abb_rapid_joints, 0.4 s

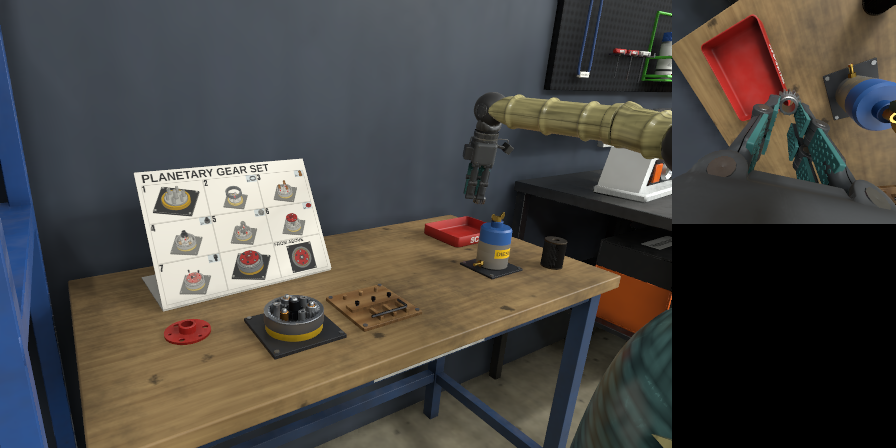R joints 132 52 41 60 -66 -83 -50, 852 -683 178, 14 -7 -99, -73 66 -15, 22. Torso joints 470. Base. Camera 66 376 473, 77 -56 -31, -58 -81 3
MoveAbsJ [132.5,51.6,41.2,60.3,-66.4,-83.4,-49.5], vmax, fine, tool0;
g_MoveTo 22.0;
Set_torso [469.5];
Set_base [0.0,0.0,0.0];

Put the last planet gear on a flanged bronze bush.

MoveAbsJ [137.7,52.1,43.3,74.8,-72.9,-74.7,-44.4], vmax, fine, tool0;
g_MoveTo 0.2;
Set_base [0.1,0.0,0.0];
